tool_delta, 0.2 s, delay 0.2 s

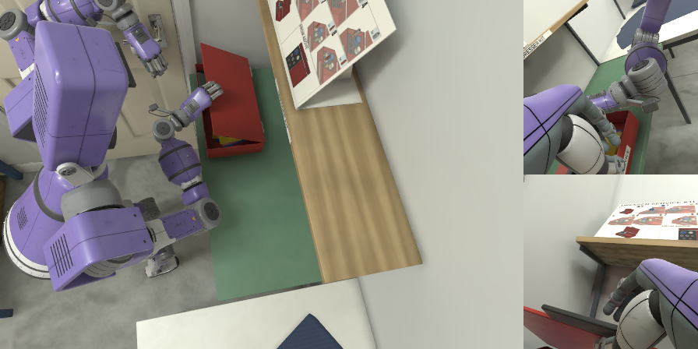R -77 918 650, 43 53 73, 59 -78 22, 28, tips 15 25 124, 21 69 125, 4 68 125, -13 69 122. L -256 842 655, 7 100 -6, -74 9 67, 13, tips 15 -33 125, 21 -60 126, 4 -61 125, -13 -61 121. Base. Camera 1113, 10 93 36, 99 -11 0

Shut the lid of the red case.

R506475504498500490497t501502500i500500500m500500500r500501500 L500500500500500500501t500500500i500500500m500501501r500501500 B500500500
